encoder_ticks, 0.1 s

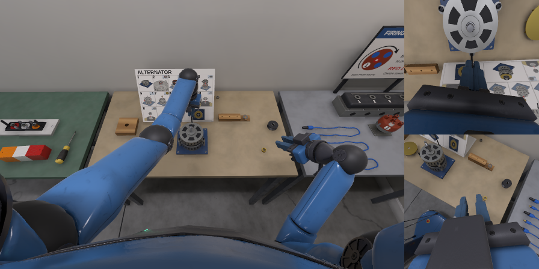R joints 29 -3 136 40 -103 -54, 457 -263 306, 60 38 -70, 65 -74 16, 20. L joints -11 47 45 0 -92 2, 678 105 168, 0 0 -100, 14 99 0, 4. Torso joints 826. Base. Camera 100 6 888, 53 4 -84, 8 -100 0
2375,2013,3591,2500,879,1428,20,1927,2578,2565,2045,1004,2076,4,826,0,0,2048

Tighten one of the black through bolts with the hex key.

2375,2013,3590,2500,879,1428,20,1927,2587,2547,2047,1008,1774,0,826,0,0,2048
